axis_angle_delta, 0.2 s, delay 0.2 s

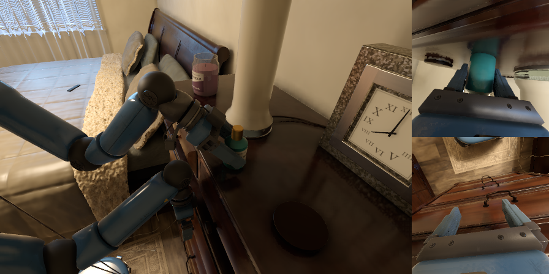R 553 -96 1012, 0 0 -100, 0 100 0, 94. L 688 -154 1319, 68 -41 -61, 52 86 0, 56. Camera 495 -454 1628, 28 74 -61, 94 -34 1

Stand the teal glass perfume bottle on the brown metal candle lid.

right position: 0.0 0.0 0.0; rotation: -0.22 -0.98 0.02 0.1
left position: 0.0 0.0 1.0; gripper: 4.0
